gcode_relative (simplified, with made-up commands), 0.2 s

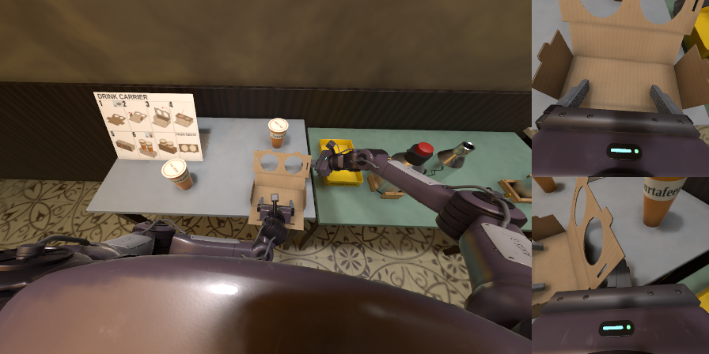R 624 -99 62, 27 77 -57, 95 -32 1, 0. L 447 8 17, 79 2 -62, 2 -100 0, 110. Base. Camera 122 8 709, 53 7 -84, 13 -99 0

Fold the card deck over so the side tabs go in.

T1 G91 G1 X-23.7 Y-0.7 Z28.4 A0.0 B-0.1 C2.5 S0.4
T2 G91 G1 X-0.2 Y-0.4 Z0.1
